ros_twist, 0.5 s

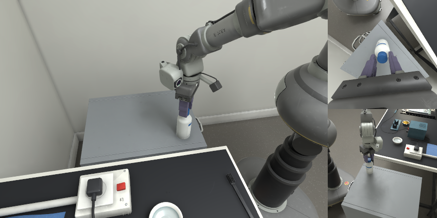R 398 273 73, 0 0 -100, -19 98 0, 36. Camera 161 749 542, 42 -61 -67, -82 -57 1

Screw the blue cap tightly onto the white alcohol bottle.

twist: {linear: {x: 0.000, y: 0.000, z: 0.030}, angular: {x: 0.00, y: 0.00, z: 0.53}}
gripper: {position: 0.034}
